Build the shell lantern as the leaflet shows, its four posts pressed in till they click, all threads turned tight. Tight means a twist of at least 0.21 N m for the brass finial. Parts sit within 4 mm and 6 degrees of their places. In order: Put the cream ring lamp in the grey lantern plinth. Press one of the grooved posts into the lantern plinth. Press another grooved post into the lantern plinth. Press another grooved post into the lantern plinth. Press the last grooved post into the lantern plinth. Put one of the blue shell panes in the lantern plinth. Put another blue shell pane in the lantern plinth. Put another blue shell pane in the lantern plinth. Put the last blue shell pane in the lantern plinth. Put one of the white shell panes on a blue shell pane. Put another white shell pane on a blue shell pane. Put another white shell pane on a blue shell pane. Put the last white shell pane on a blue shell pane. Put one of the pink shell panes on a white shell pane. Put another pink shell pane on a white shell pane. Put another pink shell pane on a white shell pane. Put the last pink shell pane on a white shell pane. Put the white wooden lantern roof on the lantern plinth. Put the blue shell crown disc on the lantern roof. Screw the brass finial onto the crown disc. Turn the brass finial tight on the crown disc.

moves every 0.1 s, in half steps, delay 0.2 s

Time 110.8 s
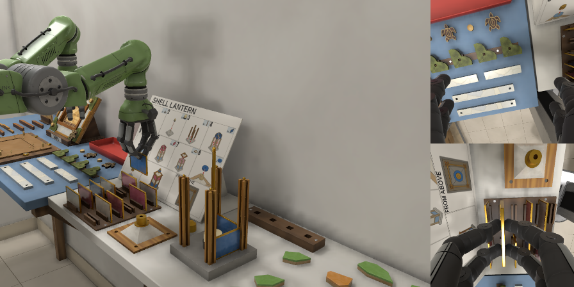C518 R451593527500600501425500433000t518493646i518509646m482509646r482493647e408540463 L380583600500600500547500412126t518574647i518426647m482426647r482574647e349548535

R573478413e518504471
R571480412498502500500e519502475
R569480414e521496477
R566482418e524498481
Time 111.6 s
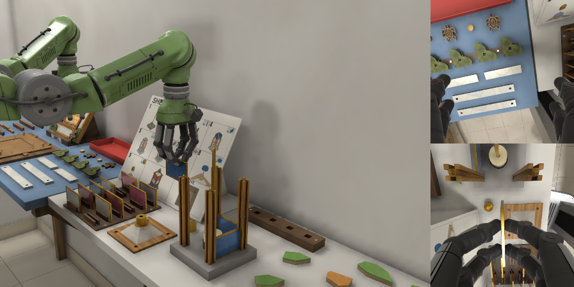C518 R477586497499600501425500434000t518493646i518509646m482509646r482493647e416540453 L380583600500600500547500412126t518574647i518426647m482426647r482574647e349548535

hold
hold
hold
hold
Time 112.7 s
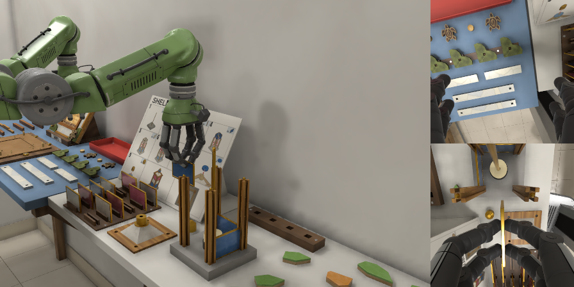C518 R479586494500600500424500435000t518493646i518509646m482509646r482493647e416540452 L380583600500600500547500412126t518574647i518426647m482426647r482574647e349548535

R496498499 B476517500
B470520500
B475517500
B487509500
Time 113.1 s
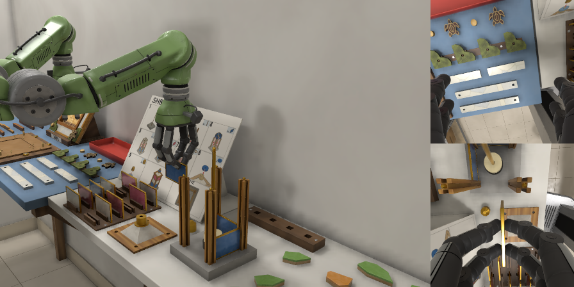C518 R470586495499600501424500435000t518493646i518509646m482509646r482493647e405540453 L371583601499600500547500412126t518574647i518426647m482426647r482574647e339548536

hold
hold
hold
hold
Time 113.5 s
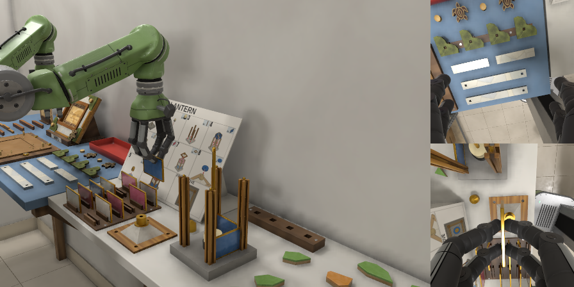C518 R465586496500600500424500435000t518493646i518509646m482509646r482493647e402540454 L366583601500600500547500412126t518574647i518426647m482426647r482574647e335548537

hold
hold
hold
hold
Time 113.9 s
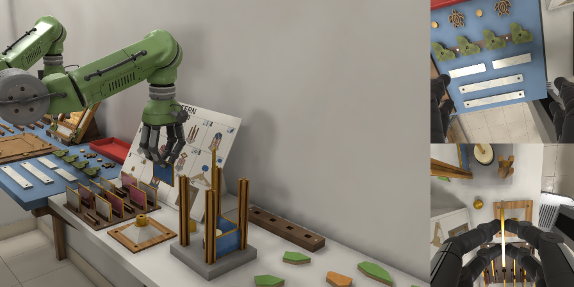C518 R465585496500600501424500435000t518493646i518509646m482509646r482493647e402540454 L366583601500600500547500412126t518574647i518426647m482426647r482574647e335548536

hold
hold
R528484498
R546464500 L497498496
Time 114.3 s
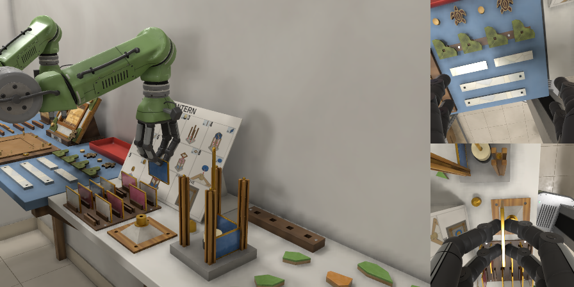C518 R465586496500600500424500435000t518493646i518509646m482509646r482493647e402540454 L366583602500600500547500412126t518574647i518426647m482426647r482574647e335548537

R561448500
R564446493
R555454472
R539468448
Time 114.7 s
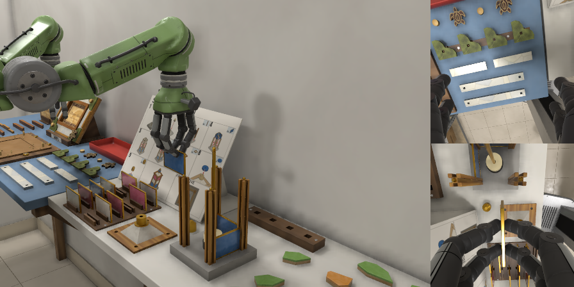C518 R477577496500600500424500435000t518493646i518509646m482509646r482493647e412533458 L366583601500600500547500412126t518574647i518426647m482426647r482574647e335548536

R518482427500502500500
R503490417
R500498423e492508471
R507500436e503508479
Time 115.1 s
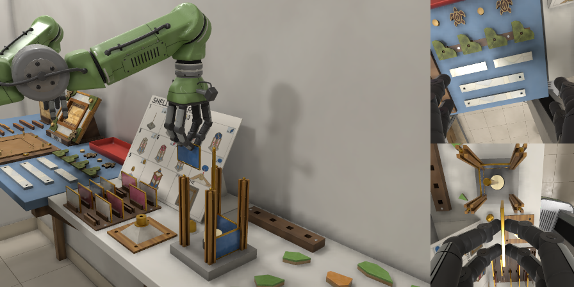C518 R482572481499600501424500435000t518493646i518509646m482509646r482493647e414529453 L366583601500600500547500412126t518574647i518426647m482426647r482574647e335548536

R521500449
R531500457
R526504468 L500500500
R515508478
